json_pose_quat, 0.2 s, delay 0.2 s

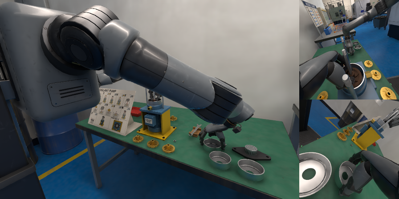R 557 -338 28, 7 2 -100, -3 100 1, 77, tips 17 -1 124, 28 92 125, 6 93 125, -14 43 56. L 578 13 216, -40 -8 -91, -21 98 0, 6, tips 17 -29 123, 25 -60 124, 6 -44 67, -13 -41 59. Base. Camera -95 -498 456, 74 61 -27, 62 -78 -8
{"right": {"position": [0.557, -0.338, 0.028], "rotation": [0.036, -0.017, 0.999, 0.008], "gripper": 0.077, "thumb": [0.017, -0.001, 0.124], "index": [0.028, 0.092, 0.125], "middle": [0.006, 0.093, 0.125], "ring": [-0.014, 0.043, 0.056]}, "left": {"position": [0.578, 0.013, 0.216], "rotation": [0.207, 0.103, -0.973, 0.021], "gripper": 0.006, "thumb": [0.017, -0.029, 0.123], "index": [0.025, -0.060, 0.124], "middle": [0.006, -0.044, 0.067], "ring": [-0.013, -0.041, 0.059]}, "base": [0.000, 0.000, 0.000]}

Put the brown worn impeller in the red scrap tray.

{"right": {"position": [0.557, -0.339, 0.028], "rotation": [0.037, -0.017, 0.999, 0.007], "gripper": 0.076, "thumb": [0.016, -0.002, 0.124], "ring": [-0.013, 0.043, 0.056]}, "left": {"position": [0.579, 0.013, 0.247], "gripper": 0.000, "thumb": [0.017, -0.034, 0.122], "index": [0.025, -0.056, 0.123], "middle": [0.006, -0.044, 0.066], "ring": [-0.013, -0.042, 0.059]}}
